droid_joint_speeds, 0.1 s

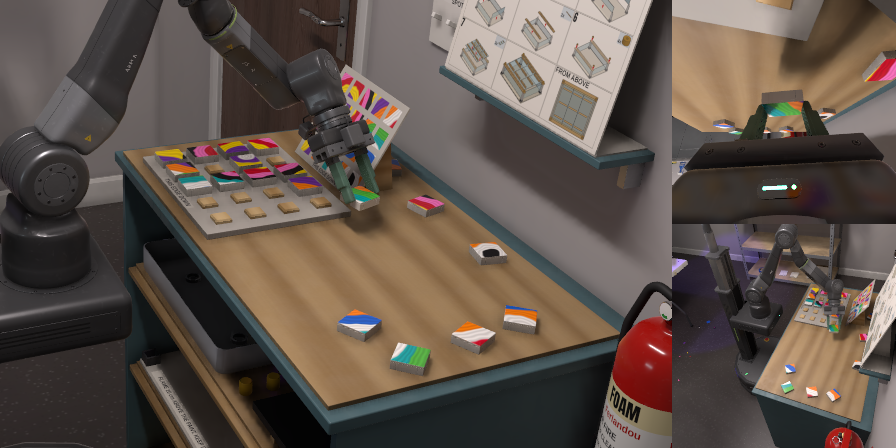R joints -7 39 95 -50 51 -64, 591 -107 88, 17 -58 -80, 96 29 0, 49. Torso joints 405. Base. Camera -299 -1622 905, 44 78 -45, 89 -45 7

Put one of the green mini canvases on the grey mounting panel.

[-0.59, -0.02, 0.06, 0.35, 0.56, 0.63, 0.64, 0.000, 0.000, 0.000, 0.00]
